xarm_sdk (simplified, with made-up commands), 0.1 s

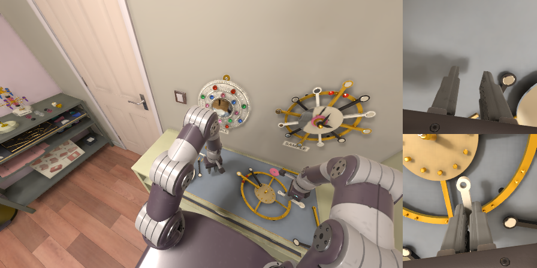R 449 -272 875, 0 0 -100, 97 -23 0, 9. L 427 147 877, 0 -1 -100, -63 78 -1, 30. Base. Camera 17 33 1607, 64 29 -71, 41 -91 0
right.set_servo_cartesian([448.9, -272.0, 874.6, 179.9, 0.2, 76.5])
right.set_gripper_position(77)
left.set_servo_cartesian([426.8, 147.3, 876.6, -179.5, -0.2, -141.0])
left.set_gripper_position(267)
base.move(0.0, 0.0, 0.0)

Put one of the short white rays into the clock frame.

right.set_servo_cartesian([458.0, -258.5, 874.8, 180.2, -0.3, 94.5])
right.set_gripper_position(0)
left.set_servo_cartesian([418.2, 197.8, 877.7, -180.0, -0.2, -148.0])
base.move(-0.1, 0.2, 0.0)
